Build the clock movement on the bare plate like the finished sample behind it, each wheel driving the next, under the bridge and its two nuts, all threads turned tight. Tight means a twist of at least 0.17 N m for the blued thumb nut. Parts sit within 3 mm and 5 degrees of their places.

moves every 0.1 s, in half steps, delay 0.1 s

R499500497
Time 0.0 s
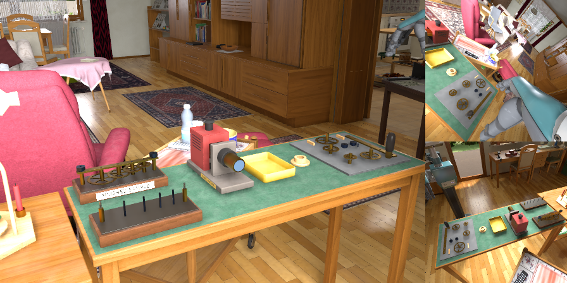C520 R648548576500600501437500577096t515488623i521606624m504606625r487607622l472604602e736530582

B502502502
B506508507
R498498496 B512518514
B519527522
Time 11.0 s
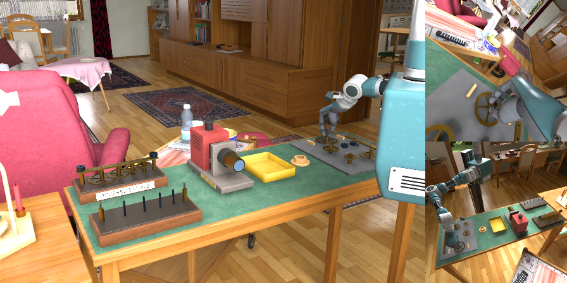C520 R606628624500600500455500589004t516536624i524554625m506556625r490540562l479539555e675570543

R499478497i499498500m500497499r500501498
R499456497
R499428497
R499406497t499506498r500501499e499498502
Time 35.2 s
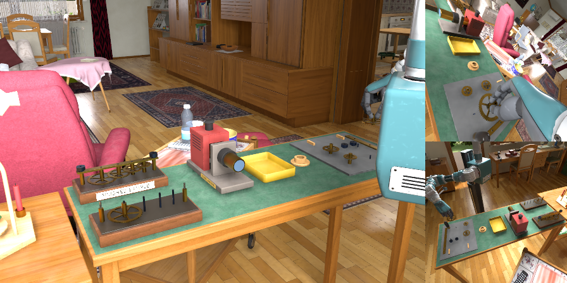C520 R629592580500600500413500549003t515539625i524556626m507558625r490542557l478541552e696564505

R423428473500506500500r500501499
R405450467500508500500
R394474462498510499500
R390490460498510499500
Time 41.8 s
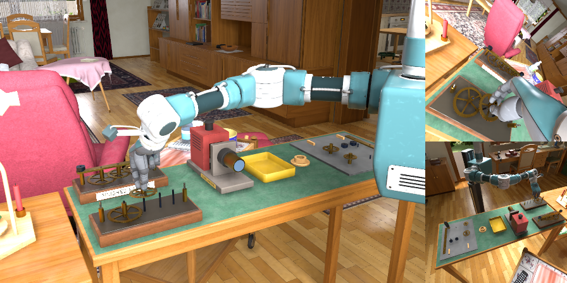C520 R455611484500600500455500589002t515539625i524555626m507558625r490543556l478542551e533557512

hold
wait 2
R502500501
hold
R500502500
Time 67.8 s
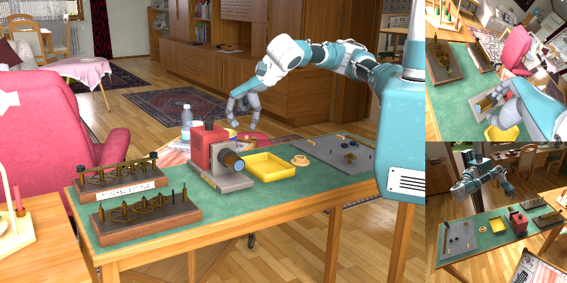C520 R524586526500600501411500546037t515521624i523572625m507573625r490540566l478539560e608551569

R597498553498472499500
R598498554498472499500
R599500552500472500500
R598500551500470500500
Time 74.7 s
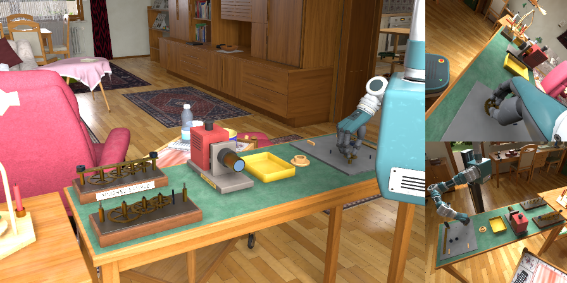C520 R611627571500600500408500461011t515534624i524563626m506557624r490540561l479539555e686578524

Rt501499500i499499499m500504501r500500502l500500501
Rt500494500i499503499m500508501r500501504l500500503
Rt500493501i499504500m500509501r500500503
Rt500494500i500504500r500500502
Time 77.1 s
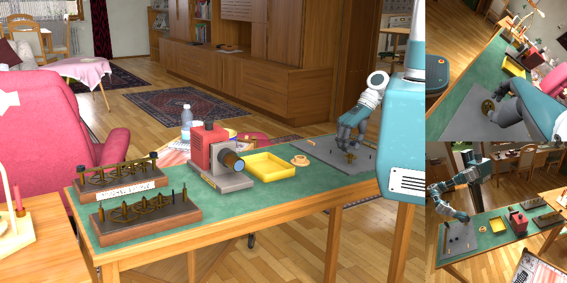C520 R611623571500600500408500460026t515527624i524567625m506568626r491540566l478539560e687577524

R498504499t500501500i500499500m500499500r499500500l501500500
R498508499t500505499i500497499m500497499r500500499l501500499
R499510497t500499500i500499500m500499500r500500501l500500501
R499512497
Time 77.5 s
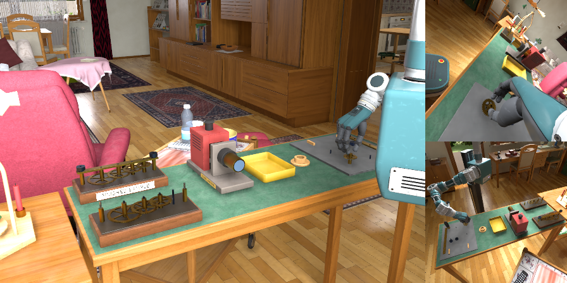C520 R611624571500600500408500460019t515531624i524565625m506565625r490540565l479539559e687577524

R498512499
R498512499
R498510499
R498510499
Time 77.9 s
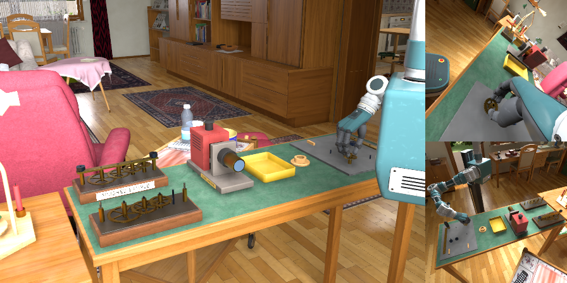C520 R611627571500600500408500460020t515529624i524565625m506565625r490540566l478539560e687578524

R498500499
hold
hold
hold
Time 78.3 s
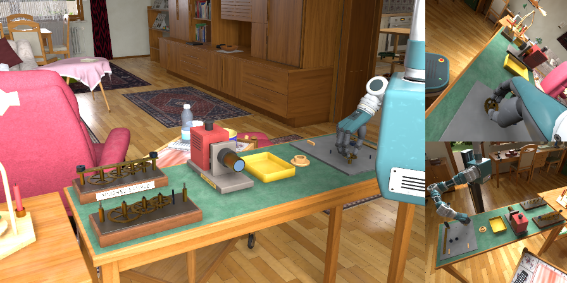C520 R611627572500600500408500461021t515529624i524565625m506565625r490540566l478539560e687577524

hold
Rt499499501
Rt499500500i500498500m500499500
R499498497t500504500i500495500m500496500
Rt500505500
Ri500495500m500496500
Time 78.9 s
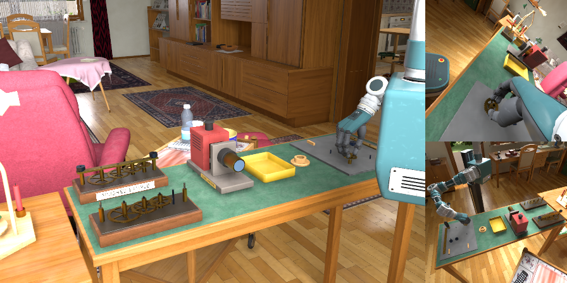C520 R611627571500600500408500460019t515530624i524563625m506564625r490540566l478539560e687577524

R498498499t500504500i500495500m500496500
Rt500504500i500495500m500496500
Rt500505500i500494500m500495500
Rt500505500i500494500m500495500
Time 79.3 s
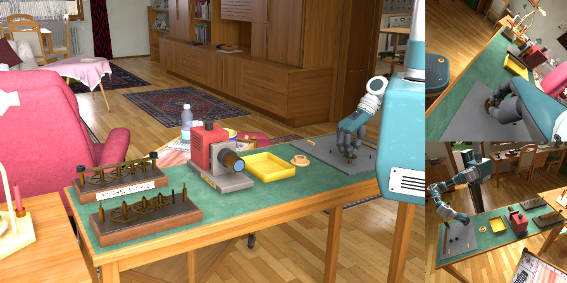C520 R611627571500600500408500460007t515535624i524556626m506558625r490540566l478539560e687577524

Rt500500499i500499500m500495500
Rt500505498i499498499m500499499r500500499l501500499
Rt501510497i498496498m500498498r500500497l501500497
Rt501509498i499497499m500500499
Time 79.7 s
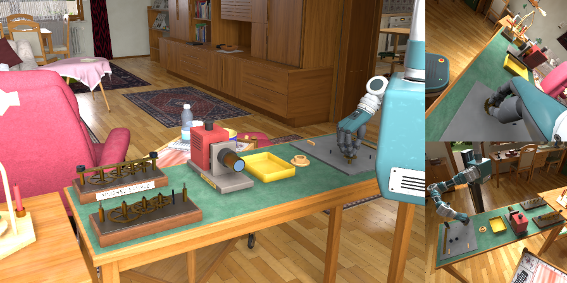C520 R611627571500600500408500460004t515535625i524554626m506555626r490540566l478539560e687577524

R498494499t501507498m500498498r500500497
R498482499i499497498r500500497l500500498
R498462499i499496498m500496498l500500498
R498432499r500500497l500500498
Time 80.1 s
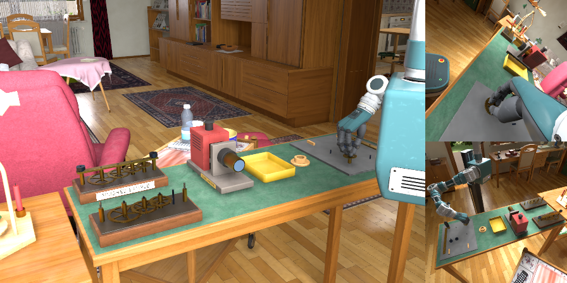C520 R611625571500600500408500460003t515537624i524554626m506557625r490540562l479539557e687577524

R499408497m500497499r500501498l501501498
R499392497m500497499r500501498l501501498e496484514
R495388497t501508498i499496499r500501498l500501498e488490523
R485386493498504499500i499495498m500496498r500501498l500501498
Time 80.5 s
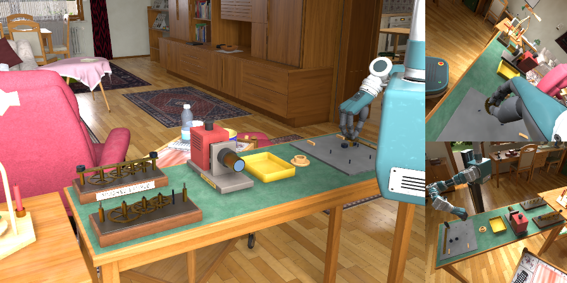C520 R611606571500600501408500461003t515537624i524554625m506557625r490541559l479540554e686574527

R470392484498508499500r500501498
R450408471498514499500l500501498
R428428460500520500500i499496499r500501498
R412454452500528500500e481488531
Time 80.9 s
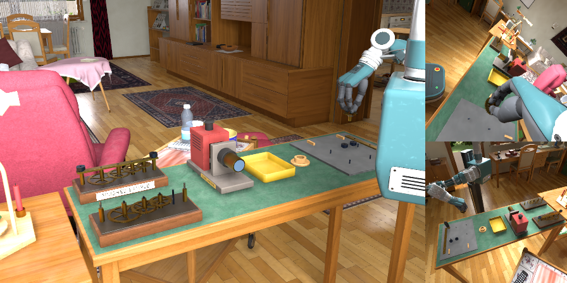C520 R604585568500600500405500467002t515538624i524553625m506556625r490542557l478542552e683569533

R402474446500530500500e477484533
R398490444500530500500e472480537
R399496442499530502500e469478539
R399502442499532502500e456480548
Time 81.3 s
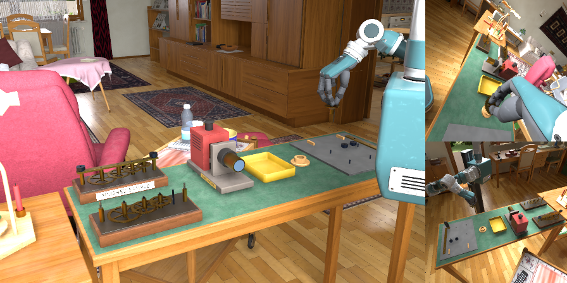C520 R587580559500600501401501485002t515538624i524553626m506556625r490542556l478542551e679566539

R399500442499532502500
R398500441500532500500
R398500441500532500500
R398500441500532500500
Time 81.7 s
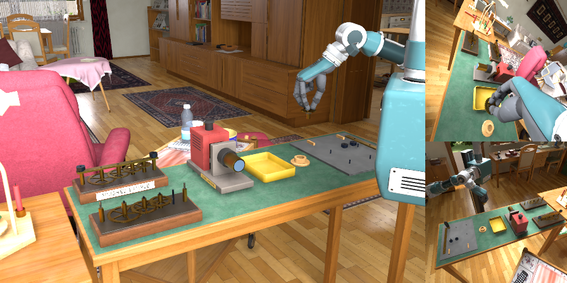C520 R564580546501600500400501509002t515538624i524553626m506556625r490542556l478542551e661559555

R399500442499532502500
R400500441499532502500
R400498441502532501500e344478547
R401498439502532501500e336474530
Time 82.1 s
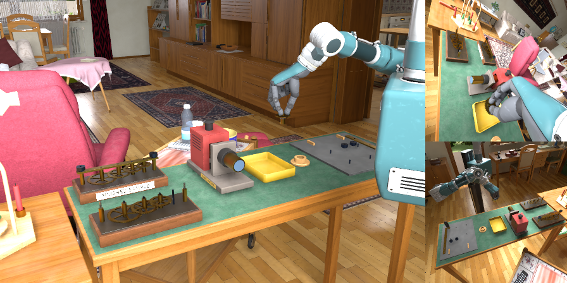C520 R543581535500600500405500531002t515538624i524553626m506556625r490542556l478542551e632555567

R401498439500532500500
R403500440500532500500
R403498440500532500500
R402498437502532501500
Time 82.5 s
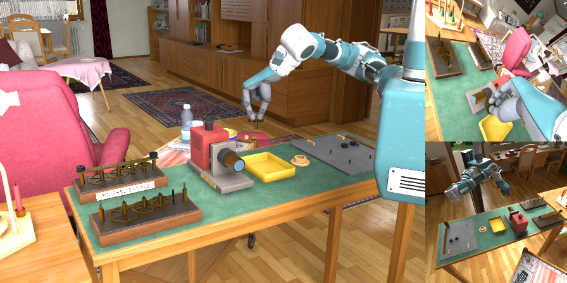C520 R523581524500600500414500551002t515538624i524553626m506556625r490542556l478542551e597551567

R402498437502530501500e361476454
R402498437502530501500e373468443
R404498438500532500500e387454432
R404500438499532502500e398446422
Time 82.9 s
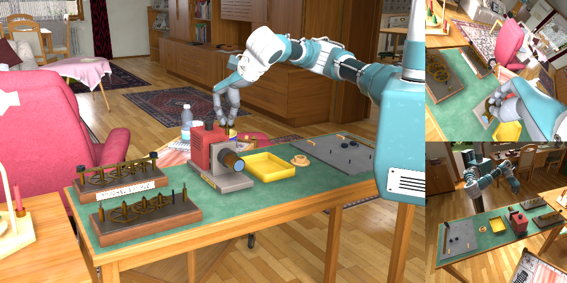C520 R503580512501600500427500569002t515538624i524553626m506556625r490542556l478542551e570544556

R403504440501530503500e404456415
R404516438502530501500e408474410
R411536442500528500500e418486409
R425562451499524502500e431510422
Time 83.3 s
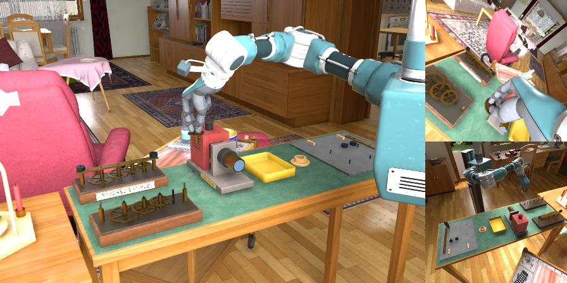C520 R483583500501600500444500583002t515538624i524553626m506556625r490542556l478542551e551537537

R445582464501518503500e446536443
R467596477501512503500e463552468
R486588489e477550484
R498566496e490536496
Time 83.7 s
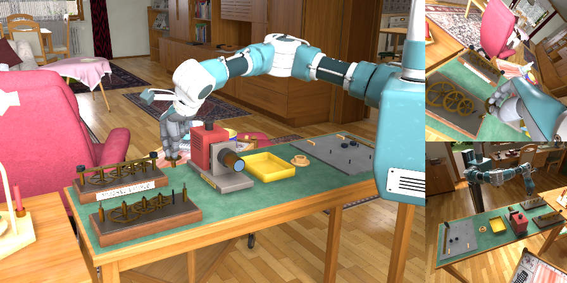C520 R472599493500600501454499589002t515538624i524553626m506556625r490542556l478542551e543545529

R501538498500500500500
R501516498
R502504497
hold
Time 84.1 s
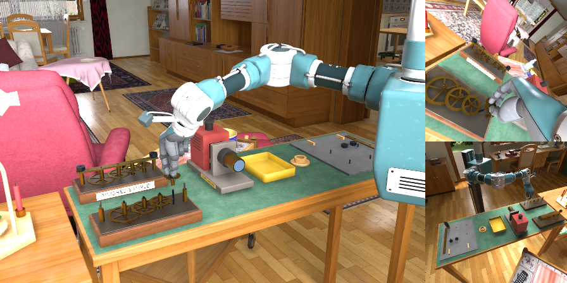C520 R472607493500600501454499589002t515538624i524553626m506556625r490542556l478542551e542547529

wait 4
R502498497
hold
hold
hold
R502500497
R500504496
R500508496
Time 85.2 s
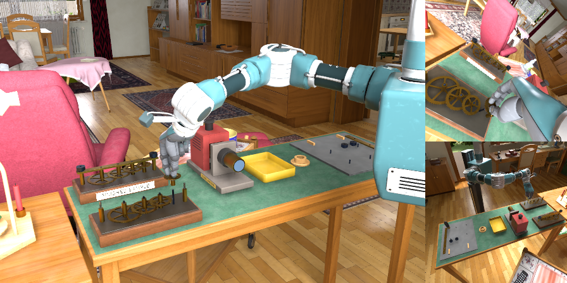C520 R472607493500600501454499589002t515538624i524553626m506556625r490542556l478542551e542548529

R500508496
R500506496
R500508496
R501510498
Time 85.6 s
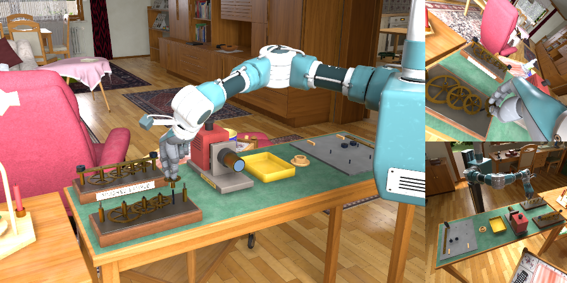C520 R472608493500600501454499589002t515538624i524553626m506556625r490542556l478542551e542549529

R501512498
R501512498
R501512498
R501512498
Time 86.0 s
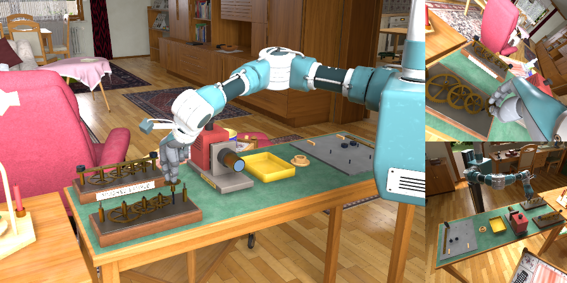C520 R472611493500600500454500589002t515538624i524553626m506556625r490542556l478542551e542550529

R501510498t502508497r499501500
R501512498
R501512498
R502512497
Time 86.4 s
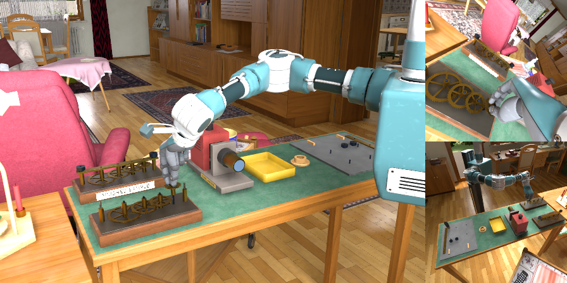C520 R472613493500600500454500589002t516538624i524553626m506556625r490543556l478542551e541552529

R502510497
R501512498
R501512498
R501512498
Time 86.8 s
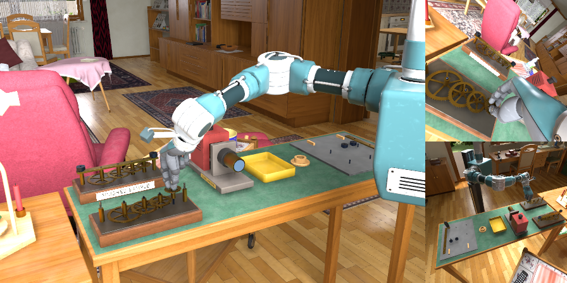C520 R472616492500600500454500589002t516538624i524553626m506556625r490543556l478542551e541553528

R501510498
R501512498
R501512498
R501512498
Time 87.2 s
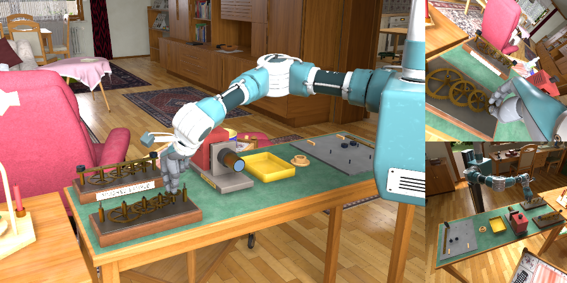C520 R472618492500600501454499589002t516538624i524553625m506556625r490543556l478542551e541554528

R500510500
R500510500t500508498
hold
R501498498
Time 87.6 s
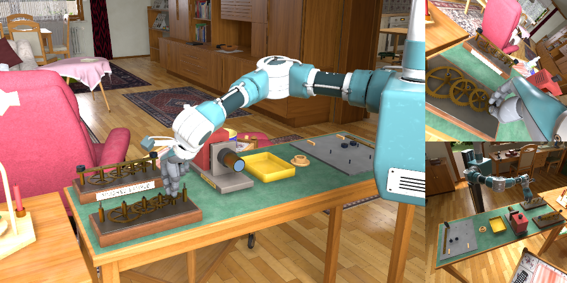C520 R472620492500600501454499589002t516537624i524553625m506556624r490543556l478542551e541556528

hold
hold
hold
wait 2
Rt500505498i499498499m500498499
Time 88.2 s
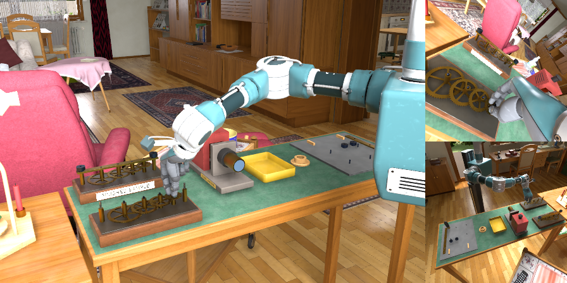C520 R472620492500600501454499589004t516536625i524553626m506556625r490543556l478542551e541555528

Rt500501500i500499500m500499500
Rt500499500i500501500m500501500
Rt500499500i500502500m500502500
Rt500498500i500503500m500503500
Rt500498500i500503500m500503500
Rt500493500i500509500m500507501r500499502l500499501
Rm500505501r500500504l501498505
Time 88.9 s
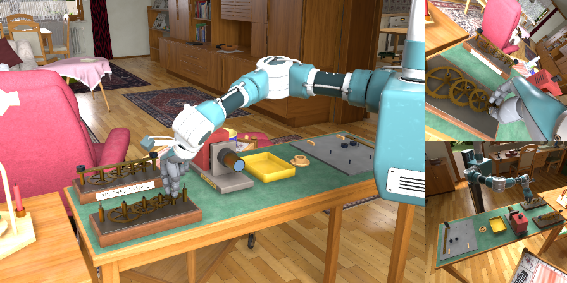C520 R472620493500600501454499589008t516534625i524556626m506559625r490543556l478542551e541555528

Rt500496500r500499504l500499504
Rt499500500r500498506l501498504
Rl501498503
Rt500501500r500500503l501499503
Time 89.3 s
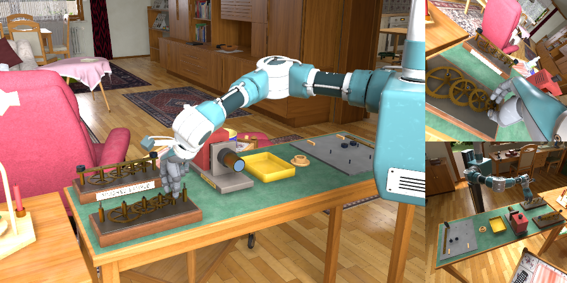C520 R472620493500600501454499589020t515529625i524564626m506564626r490541562l478539556e541555528

Rr500500502
Rr500500502l500500501
Ri499500500l500500502
Rt500499500i499501500m500502500
R501490498t500493500i500507500m500507500r500500501
R501480498t500488500i500512500m500512500
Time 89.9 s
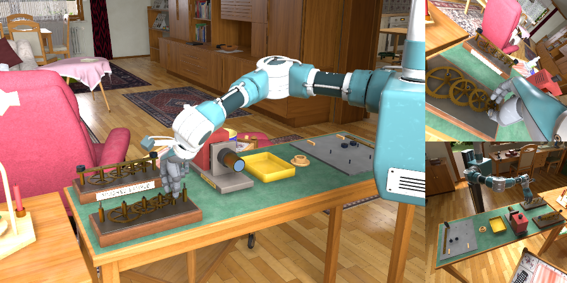C520 R472620493500600501454499589021t515529625i523565626m506565626r490541566l479539560e541555528

R501462498t500485500i500515500m500514500
R502450497i500510500
R501452498
R501464498
